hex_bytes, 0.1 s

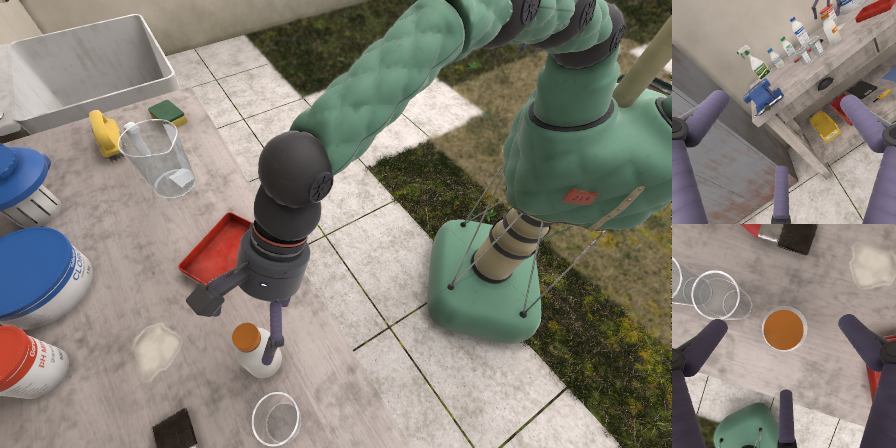R -113 455 143, -30 88 -38, -95 -24 19, 102. L 653 371 155, -95 7 -32, -31 13 94, 102. Camera 604, 0 82 57, 100 0 0

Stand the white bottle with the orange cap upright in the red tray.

7AD7D58BC804808802001800800800800800800000
